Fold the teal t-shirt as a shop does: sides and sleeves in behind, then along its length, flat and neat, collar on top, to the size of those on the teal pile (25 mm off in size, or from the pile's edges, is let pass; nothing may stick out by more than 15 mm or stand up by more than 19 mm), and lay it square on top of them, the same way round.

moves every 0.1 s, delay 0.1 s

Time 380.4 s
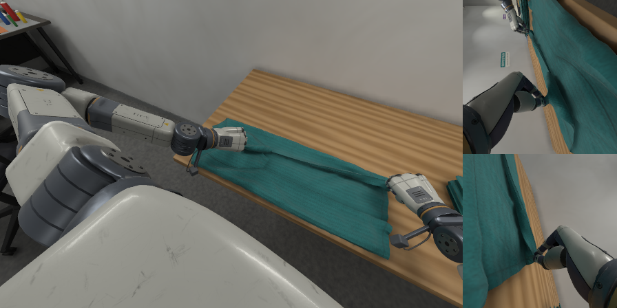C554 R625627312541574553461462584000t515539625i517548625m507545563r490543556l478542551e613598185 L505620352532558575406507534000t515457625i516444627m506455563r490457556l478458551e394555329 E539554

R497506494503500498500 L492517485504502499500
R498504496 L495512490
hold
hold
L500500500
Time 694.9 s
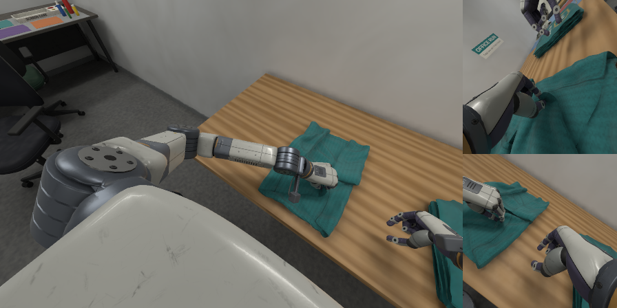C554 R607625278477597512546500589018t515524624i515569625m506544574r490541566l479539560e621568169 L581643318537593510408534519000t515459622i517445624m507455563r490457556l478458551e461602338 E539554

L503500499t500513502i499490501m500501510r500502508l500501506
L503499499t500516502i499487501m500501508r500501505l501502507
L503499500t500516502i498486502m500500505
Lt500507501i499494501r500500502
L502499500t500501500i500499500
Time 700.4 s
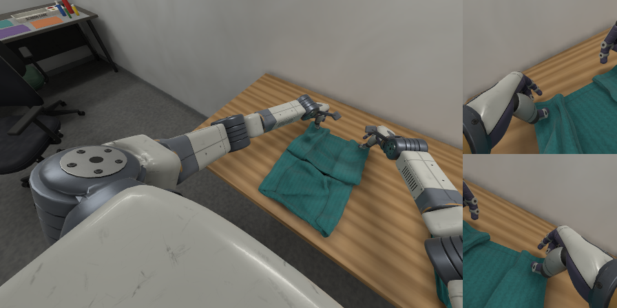C554 R637640369495593536559474576020t515523624i515571626m506544574r490541566l479539560e600585256 L601640396536593504441526424019t515477624i515429625m507457574r490460566l479461559e498590335 E539554

R500510501 L499510500
R500508500 L500508500
R500506500 L500507499
R500505500 L500505500
R500505500 L500505500
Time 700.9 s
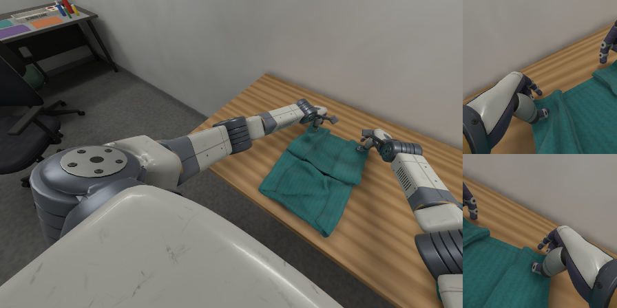C554 R637644369495593536559474576020t515523624i515571626m506544574r490541566l479539560e598585258 L600644396536593504441526424019t515477624i515429625m507457574r490460566l479461559e499591333 E539554

Lt500501500
Rt501499500
R499501498499500501500 L498502498499500501500
R497502495498500502500 L496503495498500502500
R495502493498500502500 L494503493498500502500t500502501
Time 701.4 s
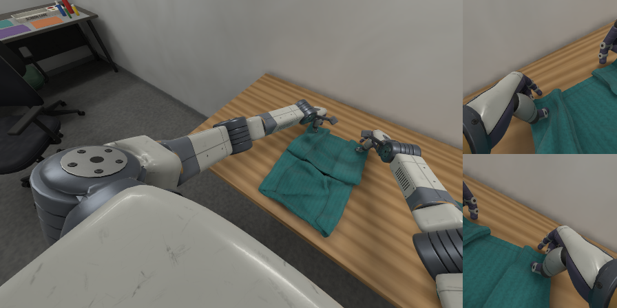C554 R636645368494594535560476577019t516523624i515571626m506544574r490541566l479539560e598586257 L600645395535594502440524424018t515476624i515429625m507457574r490460566l479461559e498591334 E539554

R494501493498500501500 L494502493498500502500
R495501493497500501500t499498501 L494502493497500502500t499505501
R495501493497500502500e508499492 L494502493497500502500
R495501493498500502500t499497501 L494503493498500502500t499505500
R495501493498500502500t499497500 L494503493498500502500t499505500
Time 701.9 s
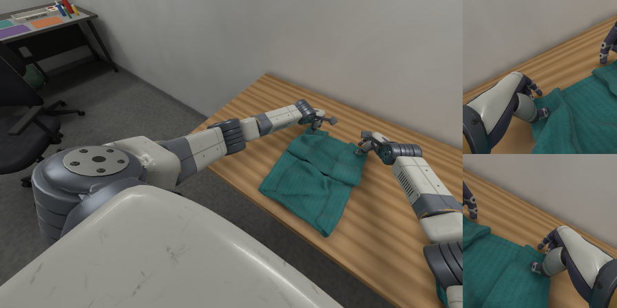C554 R634645364491595531560480577019t515523625i515571626m506544574r490541566l479539560e602587252 L597645392532595499440520423018t515476624i515429625m507457574r490460566l479461559e494594335 E539554

R494502493498500502500 L495503493498500502500
R495502493497500502500 L495502493497500502500t499506501
R494501494497500502500 L494503493497500502500e492501504
R495501494497500503500 L495503493497500502500
R497502497495500504500 L497504496495500504500
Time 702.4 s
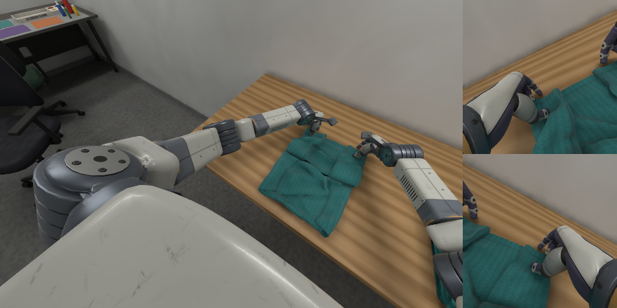C554 R631645361488596526561486578020t515523624i515571626m506544574r490541566l479539560e604588249 L594645388529595495439514422020t515478624i515429625m507457574r490460566l479461559e491594336 E539554

R500502500493500506500t500497500 L499504500493500506500
R502503503492500506500 L501505502492500507500
R502503503491500507500 L501505502491500507500
R502503503491500507500t499499500 L501505501491500507500
R501503502492500506500t500503500i500498500 L501505501492500507500t499501500
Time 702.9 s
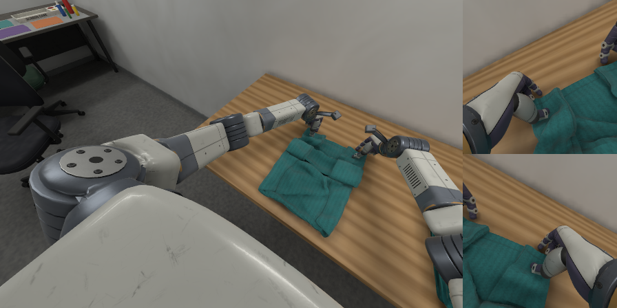C554 R631646361479597515562502579022t515521624i515571626m506544574r490541566l479539560e601584256 L594646388520596483439499421021t516478625i515429625m507457574r490460566l479461559e497590336 E539554

R500502500494500504500t500506499i500493499 L500504500494500505500t499494499i500505499
R498501498t501515497i502485496m500500497r500500497l500500498 L499503498497500503500t499495500i499504500
R498502498498500501500t502525493i503475492l500500497 L498503497498500502500t500498500i500501500
R499501498499500501500t503528490i504474489m500500497r500500497l501500497 L498503497t501487497i502513497m500500499r500500499l500499499
R499500499t502523491i503480491m500500497r500500497l501501497 L497503497t503472490i505528490m500500497r500500497l501499498
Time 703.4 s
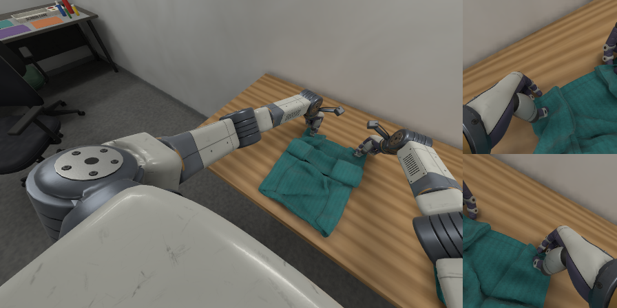C554 R630647360473596507561511578000t517538621i518553621m507544571r490540563l479539557e595579264 L593647387514596476439489422013t515472624i516434625m507457574r490460566l479461559e504584334 E539554

R499500498501500499500t502521491i503481491m500500497r500500497 L497502498501500500500t504464484i506535483l501500497
R498499497502500498500t501522490i500481490m500500497r500500497l500500498 L498500498502500499500t503472487i504525487m500500497r500500497l501500497
R498499496503500497500t502524489i502478489m500500497r500500497l500500498 L498500497503500497500m500500497r500500497
R498499496504500497500t504526488i505476488m500500497l500500498 L498500496504500497500t503473487i504525487m500500497r500500497l500500498
R497500497504500497500t504527487i505474487m500500497r500501497l500501498 L497500497504500497500t503476489i505523489m500500497r500500497l500500498
